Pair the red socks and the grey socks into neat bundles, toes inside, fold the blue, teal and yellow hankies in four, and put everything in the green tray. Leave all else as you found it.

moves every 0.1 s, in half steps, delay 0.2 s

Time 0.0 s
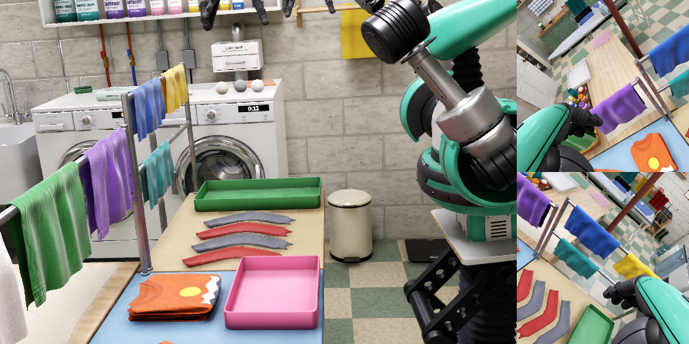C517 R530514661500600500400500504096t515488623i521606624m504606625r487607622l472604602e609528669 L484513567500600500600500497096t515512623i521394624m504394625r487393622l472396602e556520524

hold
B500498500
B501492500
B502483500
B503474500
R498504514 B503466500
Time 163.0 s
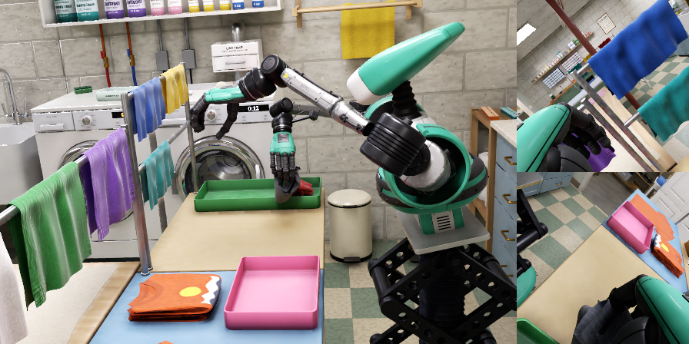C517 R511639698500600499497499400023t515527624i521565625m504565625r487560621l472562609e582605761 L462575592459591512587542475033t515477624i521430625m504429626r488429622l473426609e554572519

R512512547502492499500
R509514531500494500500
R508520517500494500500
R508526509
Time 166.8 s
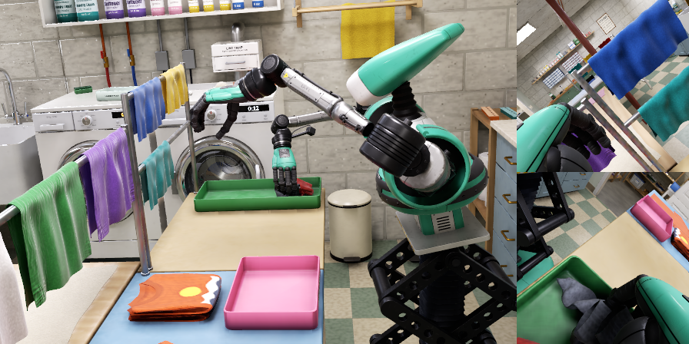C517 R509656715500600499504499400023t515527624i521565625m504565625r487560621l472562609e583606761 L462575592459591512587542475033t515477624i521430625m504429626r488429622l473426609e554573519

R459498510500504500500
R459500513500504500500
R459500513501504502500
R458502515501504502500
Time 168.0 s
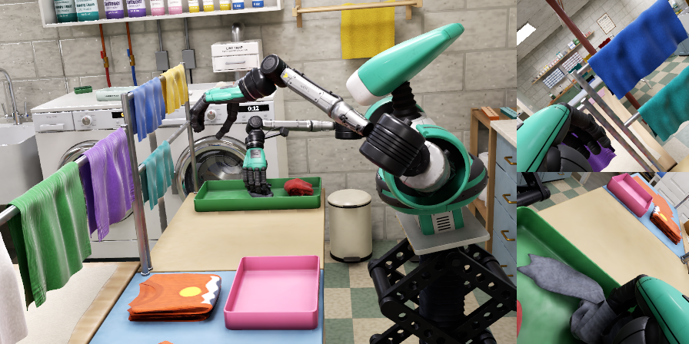C517 R487657722500600499497500400023t515527624i521565625m504565625r487560621l472562609e565617755 L462575592459591512587542475033t515477624i521430625m504429626r488429622l473426609e554573519

R496524501
R497522500
hold
hold
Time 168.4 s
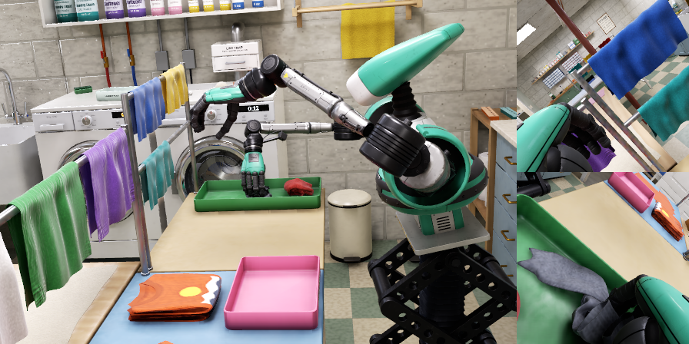C517 R485661722500600500497500400023t515527624i521565625m504565625r487560621l472562609e564618755 L462575592459591512587542475033t515477624i521430625m504429626r488429622l473426609e553573519

R501504502
hold
hold
Rt500495501i500507501m499506501r500507501l500506501
Rt500485501i500518501m499517501r500520501l499518502
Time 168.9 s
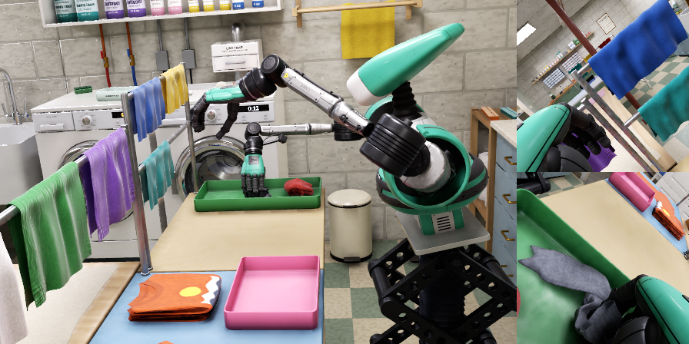C517 R485662722500600500497500400023t515527624i521564625m504565625r487560622l472562609e564618755 L462575592459591512587542475033t515477624i521430625m504429626r488429622l473426609e553573519

Rt500479501i500524501m500519501r500525500l498525500
Rt500483500i500523500m500521500l500518498
Ri500519498m500518499r500512499l502510498
Ri500514498m500514499l502506498
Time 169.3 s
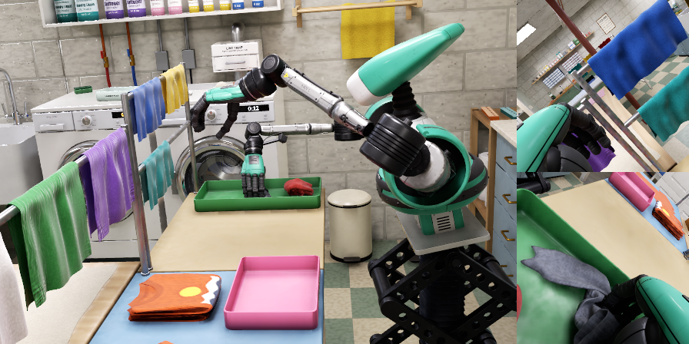C517 R485662722499600500496500400060t515507625i521583626m504582625r487584622l470586610e565618755 L462575593459591512587542475033t515477624i521430625m504429626r488429622l473426609e553573519

Ri500510499m500510500
hold
Ri500502500m500504500
Ri500499500m501502500
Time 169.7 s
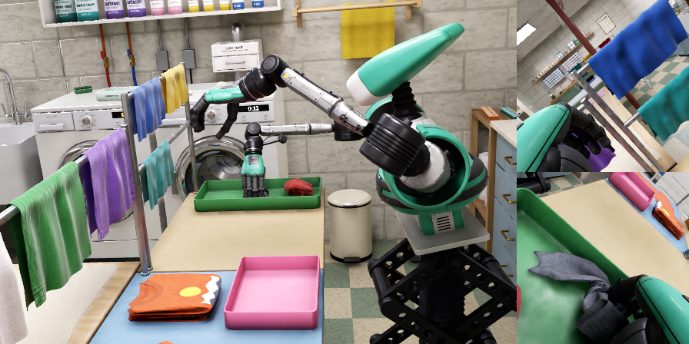C517 R485662722500600500496500400076t515504625i521595624m504594624r487590622l472592608e565618755 L462575592459591512587542475033t515477624i521430625m504429626r488429622l473426609e553573519

Ri501498500m501501500
Ri501497501m500500501
Ri500497501m500499501
Ri500496501m500499501
R502502499i500496501m500499501
Ri500496501
Ri500496500m500499500
R501502502i500496500m500499500
Rm500498500
Ri500497500
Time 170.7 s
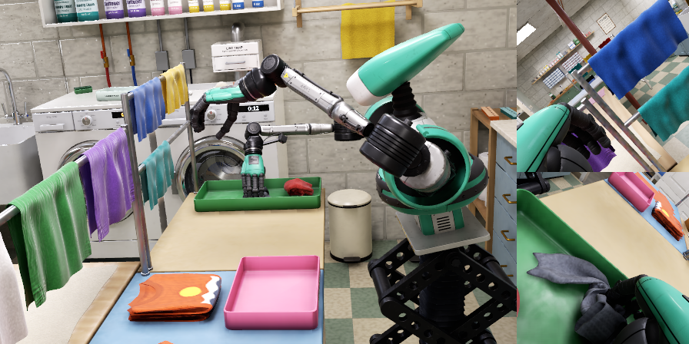C517 R485662722499600499496499400072t515504625i521591626m504592625r487590622l472592608e565618755 L462575592459591512587542475033t515477624i521430625m504429626r488429622l473426609e554573519

R500500500
Rm500498500
hold
R501500502
R501498502
R501494502
R500486500i501499500
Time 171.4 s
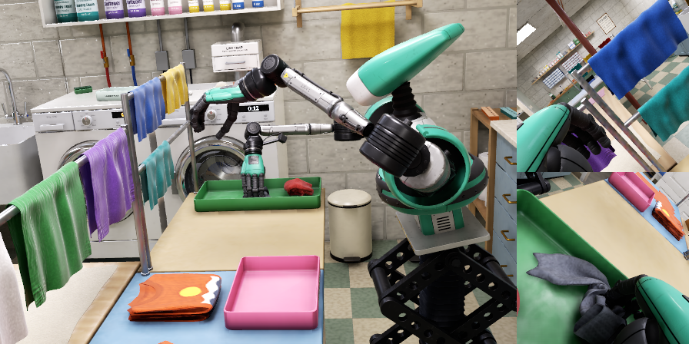C517 R485662722500600500497500400071t515504625i521589625m504590625r487590622l472592608e564618755 L462575592459591512587542475033t515477624i521430625m504429626r488429622l473426609e553573519

R500480500i501500500
R500474500i500501500
R502472499i499502500m500501500
R500470500500502500500
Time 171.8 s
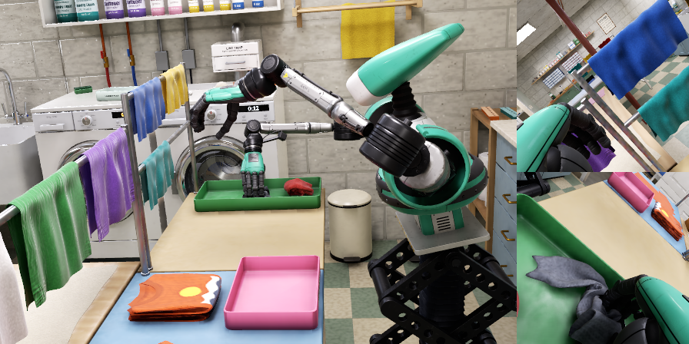C517 R485659722500600500497500400070t515504625i522588625m504589625r487590622l472592608e564617755 L462575593459591512587542475033t515477624i521430625m504429626r488429622l473426609e553573519

R500468500500504500500i500501500
R500466503500506500500
R501464504500510500500
R501464507500514500500
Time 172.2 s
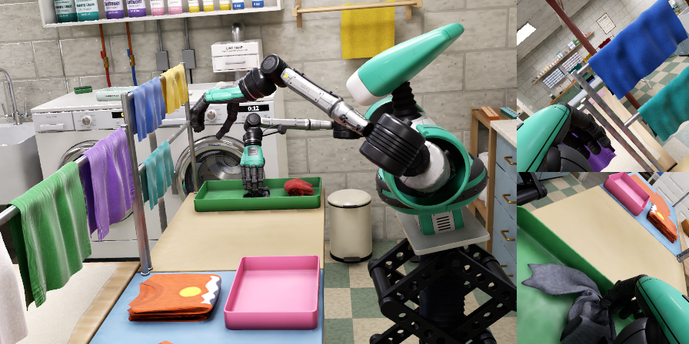C517 R485652722500600500495500400071t515504625i521590625m504590625r487590622l472592608e564616756 L462575592459591512587542475033t515477624i521430625m504429626r488429622l473426609e553573519

R500462510500516500500
R500466510500518500500
R500468510500518500500
R501472514500520500500
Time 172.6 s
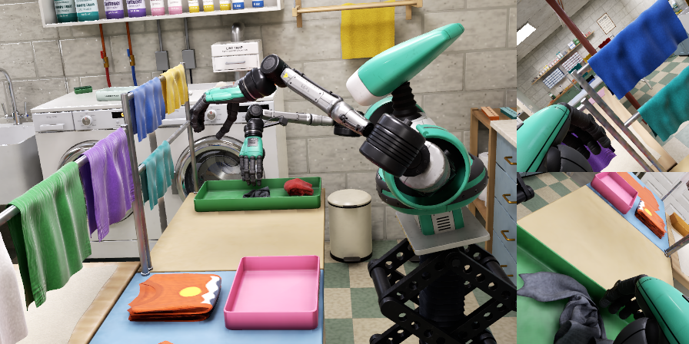C517 R485645724500600500485500401071t515504625i521590625m504590625r487590622l472592608e566613757 L462575592459591512587542475033t515477624i521430625m504429626r488429622l473426609e553573519

R499474518500520500500
R499476524500522500500
R498476530500522500500
R499476534500524500500
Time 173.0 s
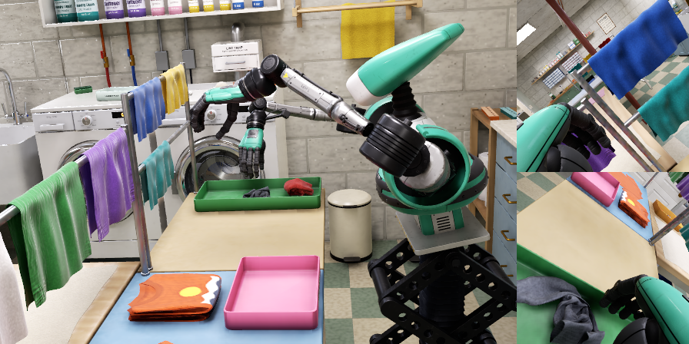C517 R485639727500600500471500404071t515504625i521590625m504590625r487590622l472592608e569611758 L462575592459591512587542475033t515477624i521430625m504429626r488429622l473426609e553573519

R498478540500526500500
R498480545500528500500
R499480550500528500500
R499482552500530500500
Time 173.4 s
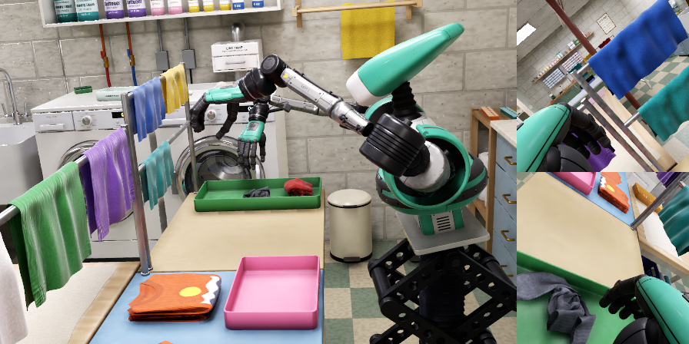C517 R485635734500600500454500411071t515504625i521590625m504590625r487590622l472592608e573609759 L462575592459591512587542475033t515477624i521430625m504429626r488429622l473426609e553573519

R497484557500532500500
R496486559502534499500
R498486558500532500500
R498492540500520500500
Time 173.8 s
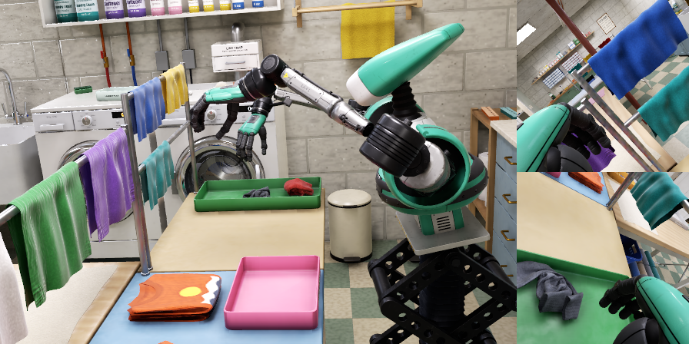C517 R484631745500600500436500423071t515504625i521590625m504590625r487590622l472592608e577607760 L462575592459591512587542475033t515477624i521430625m504429626r488429622l473426609e553573519

hold
hold
hold
hold
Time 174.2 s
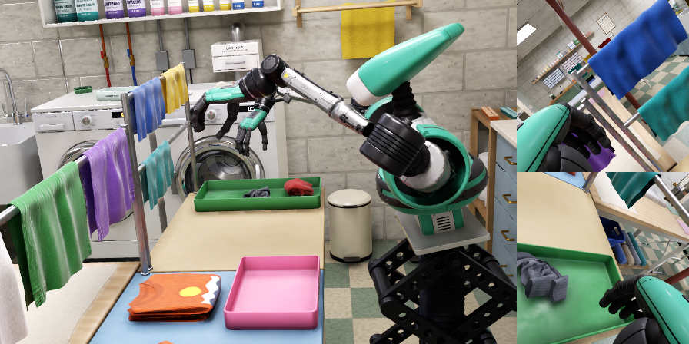C517 R484630752500600499427500432071t515504625i521590625m504590625r487590622l472592608e578606760 L462575593459591512587542475033t515477624i521430625m504429626r488429622l473426609e554573519

R509500485500504500500t500502500i500498500m500497500r500497500l500498501
R517500471500508500500t500507500i500492500m500492500r500492500l500492501
R524502460500510500500t500511500i500488500m500488500r500488500l500489501
R526502456500510500500t500511500i500488500m500488500r500488500l500488500
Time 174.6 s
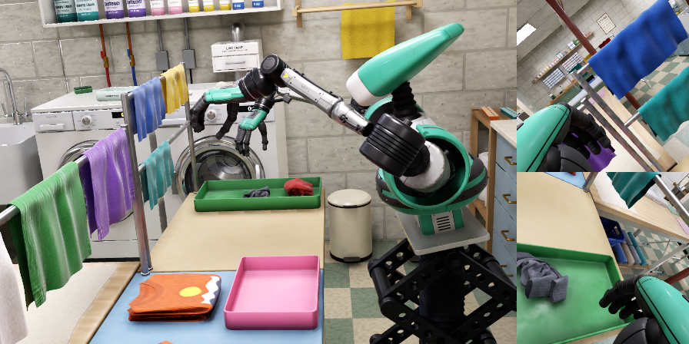C517 R485630750500600500426500433069t515505625i521588625m504588625r487588622l472591609e581605760 L462575593459591512587542475033t515477624i521430625m504429626r488429622l473426609e553573519

R529506453500512500500t500510500i500489500m500489500r500490500l500490500
R530506451500512500500t500508500i500495500m500495500r500495500l500496500
R530510451500512500500t500503500i500496500m500496500r500497500l500497500
R531512449497512500500t500503500
